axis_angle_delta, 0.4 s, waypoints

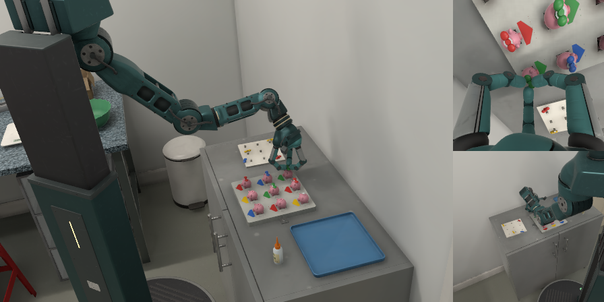R 370 -436 48, -6 -3 -100, 24 97 -4, 11, tips 0 -14 136, 13 8 137, -11 6 136. Base. Camera -816 -923 943, 72 44 -53, 46 -88 -11

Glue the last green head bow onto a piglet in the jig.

position: 0.0 0.0 -0.5; rotation: -0.54 -0.79 -0.28 0.2; gripper: 0.0; thumb: 0.0 0.0 -0.1; index: -0.3 -0.2 -0.2; middle: 0.2 0.0 -0.1
base: 0.0 0.0 0.0
